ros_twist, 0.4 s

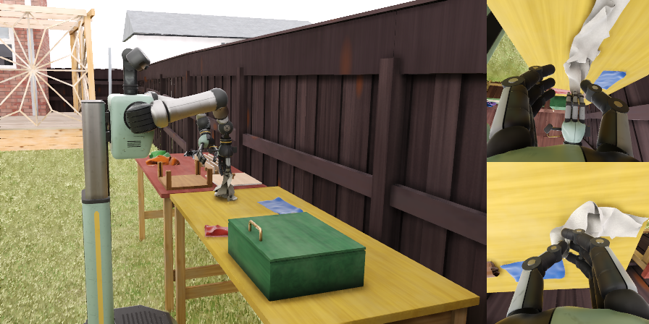R 531 91 161, 1 0 -100, 0 100 0, 0, tips 0 -9 146, 23 -1 145, 0 9 149, -23 1 145. L 494 290 196, -1 -56 -83, 100 0 -1, 40, tips 0 30 145, 23 -28 147, 0 -28 147, -23 -28 147. Base. Camera -150 -2111 634, 33 93 -18, 94 -33 1

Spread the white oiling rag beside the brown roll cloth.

right_twist: {linear: {x: -0.007, y: -0.027, z: 0.095}, angular: {x: 0.00, y: 0.00, z: 0.00}}
right_gripper: {position: 0.000}
right_thumb: {thumb_x: 0.000, thumb_y: 0.000, thumb_z: 0.000}
right_index: {index_x: 0.000, index_y: 0.000, index_z: 0.000}
right_middle: {middle_x: 0.000, middle_y: 0.000, middle_z: 0.000}
right_ring: {ring_x: 0.000, ring_y: 0.000, ring_z: 0.000}
left_twist: {linear: {x: -0.005, y: -0.010, z: -0.007}, angular: {x: -0.06, y: 0.01, z: 0.01}}
left_gripper: {position: 0.040}
left_thumb: {thumb_x: 0.000, thumb_y: 0.000, thumb_z: 0.000}
left_index: {index_x: 0.000, index_y: 0.000, index_z: 0.000}
left_middle: {middle_x: 0.000, middle_y: 0.000, middle_z: 0.000}
left_ring: {ring_x: 0.000, ring_y: 0.000, ring_z: 0.000}
cmd_vel: {linear: {x: 0.000, y: 0.000}, angular: {z: 0.000}}
